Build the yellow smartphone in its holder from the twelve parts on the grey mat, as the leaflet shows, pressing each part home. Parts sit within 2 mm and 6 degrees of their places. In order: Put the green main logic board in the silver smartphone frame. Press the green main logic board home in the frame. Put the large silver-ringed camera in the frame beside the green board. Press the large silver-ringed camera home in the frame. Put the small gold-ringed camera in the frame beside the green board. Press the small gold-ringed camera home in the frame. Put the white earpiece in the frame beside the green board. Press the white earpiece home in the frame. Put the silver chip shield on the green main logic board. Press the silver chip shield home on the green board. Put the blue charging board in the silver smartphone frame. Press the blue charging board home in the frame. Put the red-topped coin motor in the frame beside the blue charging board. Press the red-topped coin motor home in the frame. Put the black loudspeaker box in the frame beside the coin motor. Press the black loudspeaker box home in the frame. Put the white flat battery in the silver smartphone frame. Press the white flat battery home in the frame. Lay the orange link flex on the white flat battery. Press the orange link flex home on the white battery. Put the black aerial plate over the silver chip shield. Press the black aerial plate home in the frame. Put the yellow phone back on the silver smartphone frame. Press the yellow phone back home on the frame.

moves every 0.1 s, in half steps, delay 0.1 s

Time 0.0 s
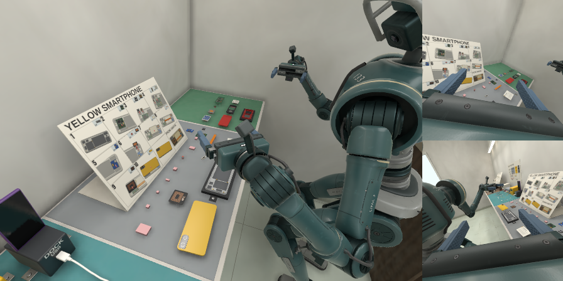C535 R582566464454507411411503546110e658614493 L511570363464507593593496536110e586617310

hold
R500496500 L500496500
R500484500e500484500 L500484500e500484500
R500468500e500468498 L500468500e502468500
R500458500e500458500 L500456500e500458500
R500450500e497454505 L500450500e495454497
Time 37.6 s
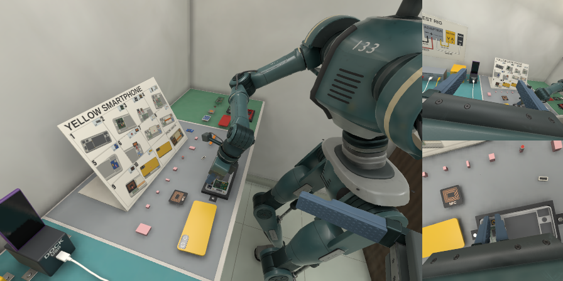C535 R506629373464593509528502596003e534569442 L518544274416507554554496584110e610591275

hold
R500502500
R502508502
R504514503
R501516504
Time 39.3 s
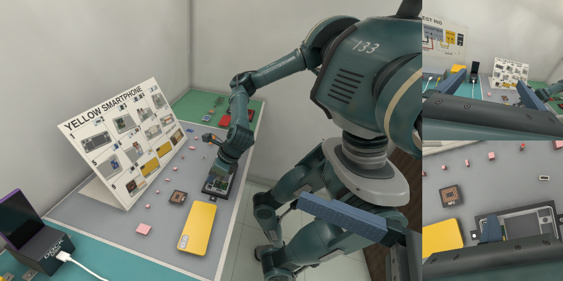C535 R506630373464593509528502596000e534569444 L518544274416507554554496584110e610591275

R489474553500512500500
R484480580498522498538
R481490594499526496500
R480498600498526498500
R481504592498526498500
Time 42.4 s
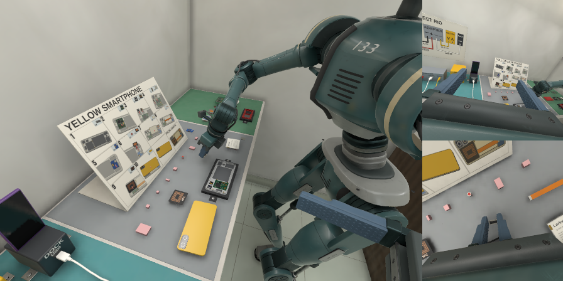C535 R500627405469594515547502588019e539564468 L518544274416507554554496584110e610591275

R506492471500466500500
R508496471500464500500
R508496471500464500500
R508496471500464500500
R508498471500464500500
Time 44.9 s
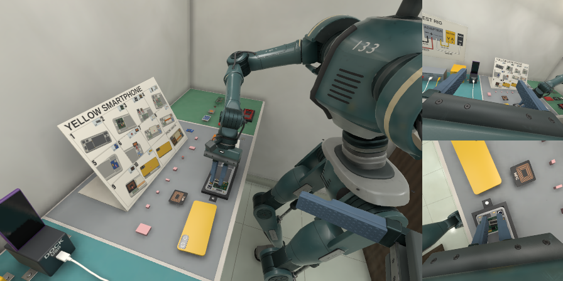C535 R513626366487593466406500534019e529554456 L518544274416507554554496584110e610591275

R506508479
R505514485500496500500
R504510491
hold
hold
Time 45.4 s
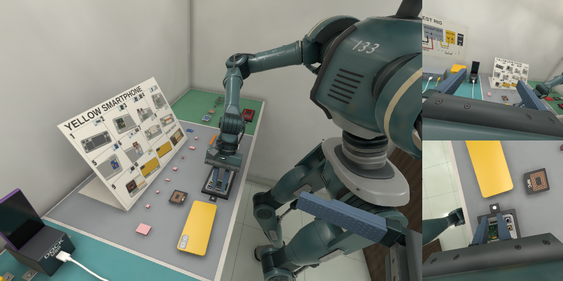C535 R514628362489593465404500529019e529555453 L518544274416507554554496584110e610591275

hold
R502506502e498496500
R504510503500500498500
R504510503
R502508500
R500506500
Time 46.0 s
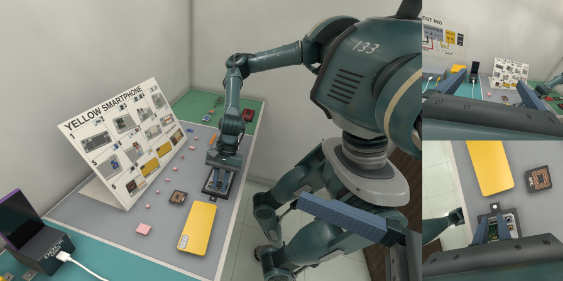C535 R515630363490593466404500529019e529555453 L518544274416507554554496584110e610591275

R500502500498500500505
hold
R500500500
hold
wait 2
R500494500
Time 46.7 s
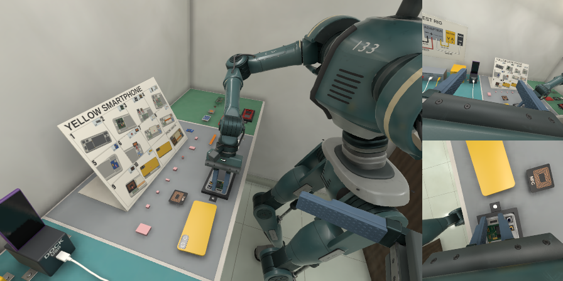C535 R515631363490593465404501529024e529555453 L518544274416507554554496584110e610591275

R500490500502500500500
hold
R500500498
hold
R500502500500500500476
hold
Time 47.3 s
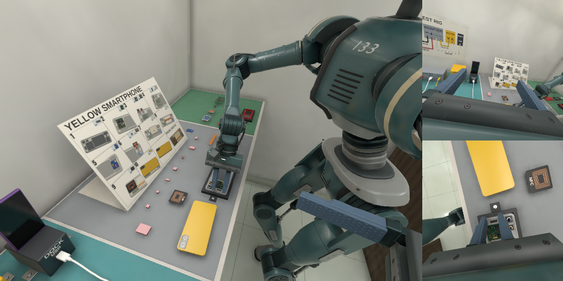C535 R515630362490593466404500529024e529555453 L518544274416507554554496584110e610591275

hold
hold
hold
hold
R500502500
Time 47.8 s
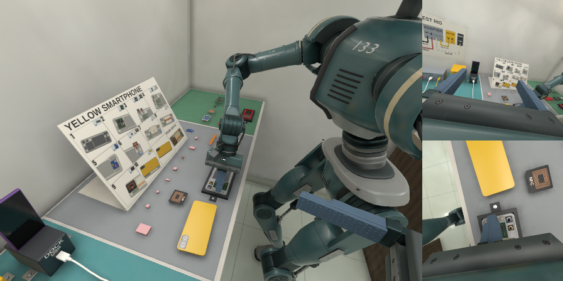C535 R515630362490593466404500529000e529555453 L518544274416507554554496584110e610591275

R500506500
R500508502
R502508502
R502508502
hold
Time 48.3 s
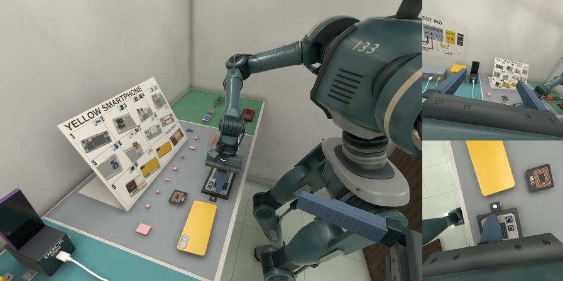C535 R515631363490593465404500529000e529555453 L519544274416507554554496584110e610591275

hold
R504492509
R508478520502504498500
R510474533502516498500
R514484544502528498538
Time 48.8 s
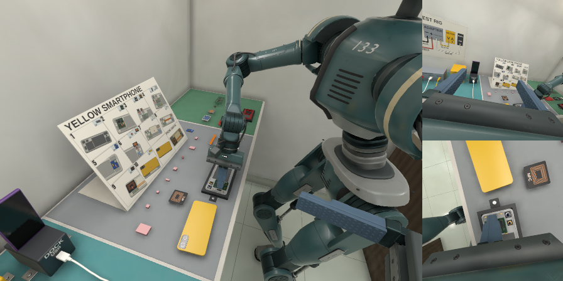C535 R516627367489594467406501534000e530554457 L518544274416507554554496584110e610591275

R516494552502534498500
R517500557502536498500
R517500559502536498500
R516500560502536498500
R518502563503534496500e528500544
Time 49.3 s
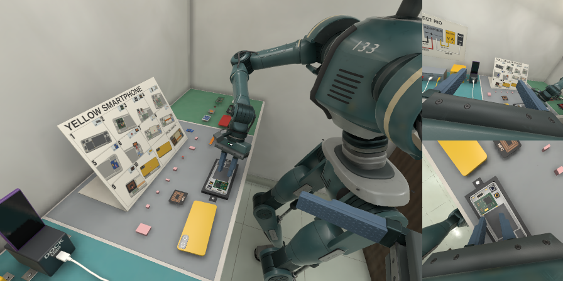C535 R521626383480595474423501564038e536555470 L518544274416507554554496584110e610591275

R519502565503534496500e528496542
R519500567503536496500
R519500569503536496500
R519502567502534498500
R521502568502534498500
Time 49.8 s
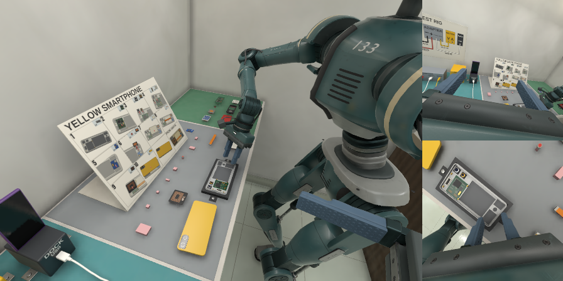C535 R526627401476596483448502586038e546555483 L518544274416507554554496584110e610591275

R520500570503534496500
R520500570503536496500
R522500570501536496500e546484542
R523500568501536496500e547482540
R522500564501534496500e548484534
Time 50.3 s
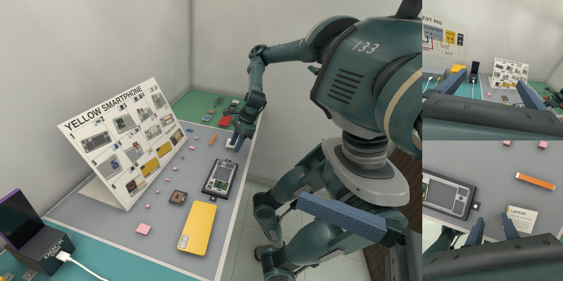C535 R531627420475597493480502598038e560552495 L518544274416507554554496584110e610591275

R522502564501534496500e548482532
R524502564501536496500
R524500562501536496500
R525500558500534498500
R526502554500534498500
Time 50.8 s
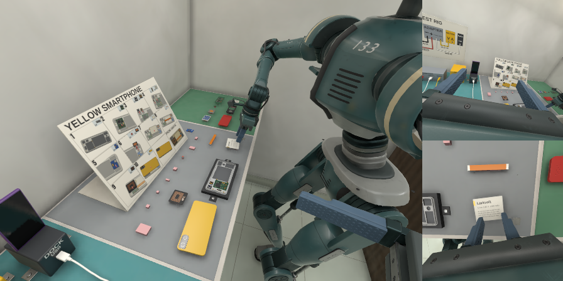C535 R538627438478598501514502599038e574547503 L518544274416507554554496584110e610591275

R523500548501532496500
R520500541499528496500
R518504532498520498500
R516504524500510500500
R510502512
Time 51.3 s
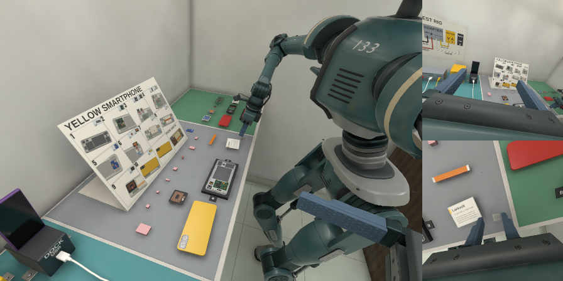C535 R543627448481598505535502593038e583542507 L518544274416507554554496584110e610591275

hold
hold
R498514500500500500492
R498528502
R498530502502500498500
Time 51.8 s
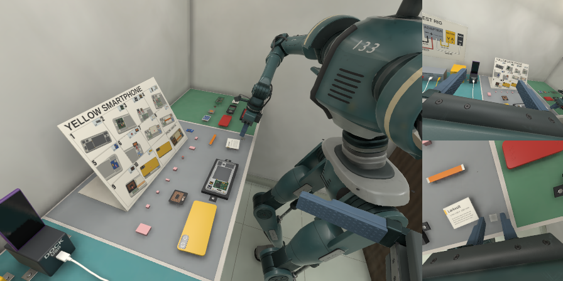C535 R543630448481598505536502593030e583543507 L518544274416507554554496584110e610591275

R498526500
R498518498
R500512500
hold
R500502500
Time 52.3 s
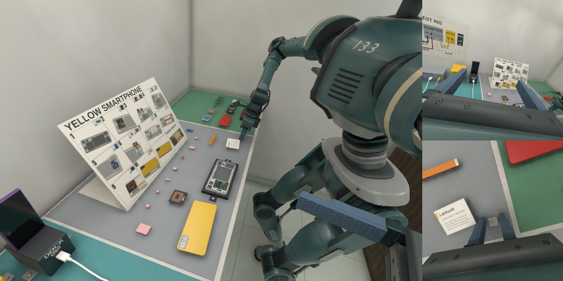C535 R543635448481598506536501593030e581546506 L518544274416507554554496584110e610591275

R500502500500500500486
hold
hold
hold
hold
hold
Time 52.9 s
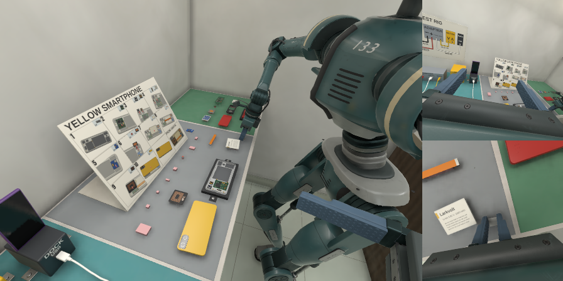C535 R543635448481598506536501593019e581546506 L518544274416507554554496584110e610591275

R497480495
R489462485
R470462459e458506487
R452472435e424522470
R447486422500498500500
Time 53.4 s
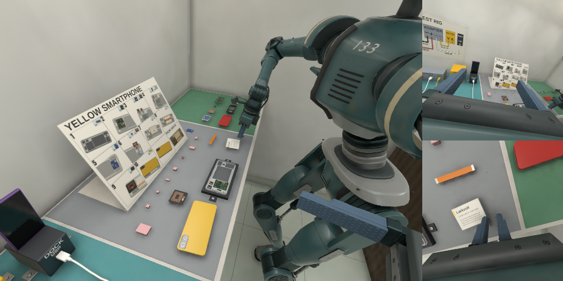C535 R537628440481598506536501593019e572547503 L518544274416507554554496584110e610591275

R451496419
R456498415500498500500
R459500410500496500500
R464500409e425530427
R470500408500498502500e432524423
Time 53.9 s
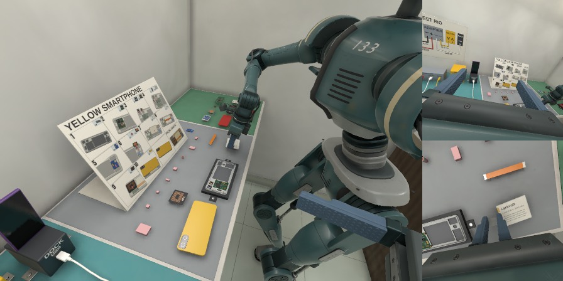C535 R525627416482598505533501594019e550558485 L518544274416507554554496584110e610591275

R474500409500498502500
R477500405500496500500
R478500408
R478500406500496500500
R476500407
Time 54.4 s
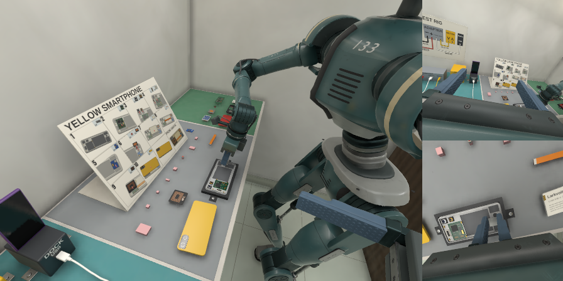C535 R519627390481598505530501595019e536564462 L518544274416507554554496584110e610591275

R473500411498498502500e470504416
R473502423498498502500
R476506438
R485510462500498500500
R493514482
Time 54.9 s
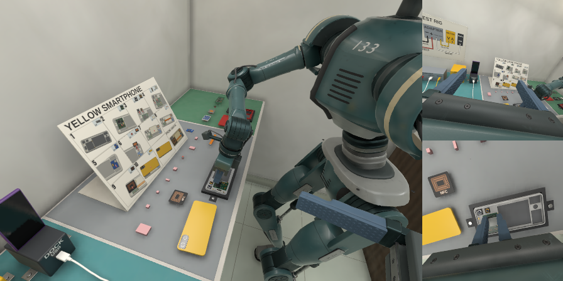C535 R512628371481598505529501596019e531565443 L518544274416507554554496584110e610591275

R497510493
hold
R500500500
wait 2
R502502500
R502506500498500500500
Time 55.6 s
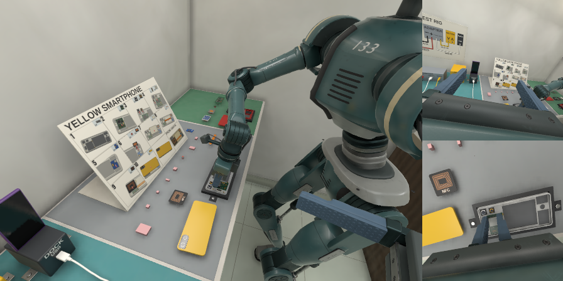C535 R512630370481598505529501596019e531566442 L518544274416507554554496584110e610591275

R500508502
R500506502
hold
R500502500500500500505
hold
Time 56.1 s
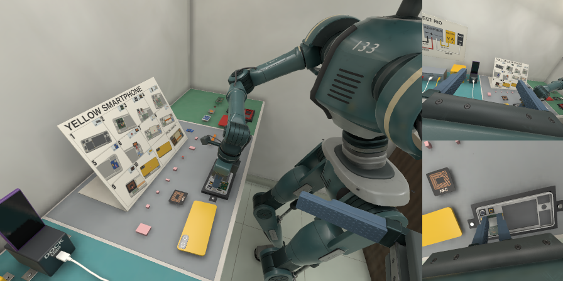C535 R512631371481598504529502596019e532567443 L518544274416507554554496584110e610591275

hold
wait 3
R500494500
R500490500
R496494501
R494502501
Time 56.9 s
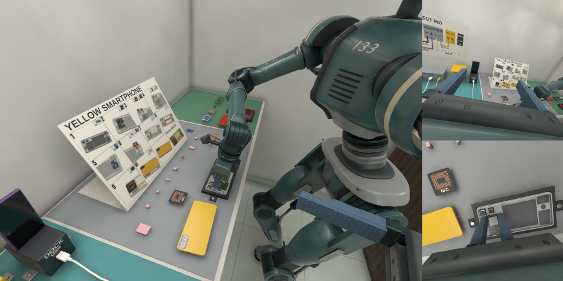C535 R512630371481598503529502596024e532566443 L518544274416507554554496584110e610591275

hold
hold
R500500500500500500476
hold
hold
